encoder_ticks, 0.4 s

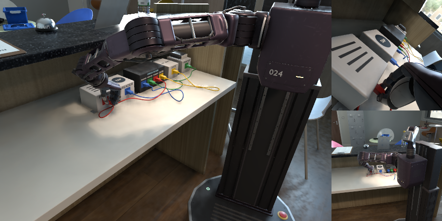R joints 92 36 123 73 32 62 -66, 174 -590 797, -4 -7 -100, -97 23 3, 6, tips 14 28 105, 18 49 107, 4 45 106, -11 40 102, -23 41 92. Torso joints 601. Base. Camera 859 -68 1257, -80 -33 -51, -40 91 4
3097,2452,3447,2881,2412,2750,1295,6,14,28,105,18,49,107,4,45,106,-11,40,102,-23,41,92,601,0,0,2048

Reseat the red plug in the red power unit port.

3105,2437,3446,2907,2414,2741,1294,0,14,44,99,17,37,103,4,40,103,-11,39,102,-23,41,92,601,0,0,2048
